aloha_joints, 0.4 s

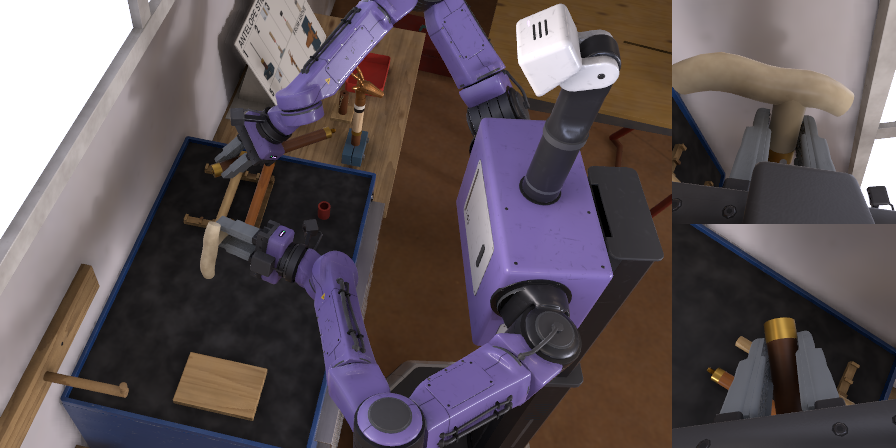R joints 143 39 39 114 67 48 30, 592 -172 193, 67 9 -74, 45 -84 30, 24. L joints 101 39 68 122 -33 71 -16, 578 16 230, 92 -39 3, -15 -27 95, 25. Torso joints 833. Base. Camera 428 750 1237, -4 -60 -80, -100 -1 6
[1.762, 0.686, 1.185, 2.134, -0.575, 1.244, -0.286, 0.26, 2.495, 0.685, 0.678, 1.991, 1.178, 0.837, 0.519, 0.26, 0.833, 0.000, 0.000, 0.000]

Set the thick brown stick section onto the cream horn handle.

[1.709, 0.489, 1.288, 2.059, -0.522, 1.621, -0.236, 0.16, 2.408, 0.841, 0.863, 1.967, 1.678, 0.701, -0.483, 0.00, 0.833, 0.000, 0.000, 0.000]
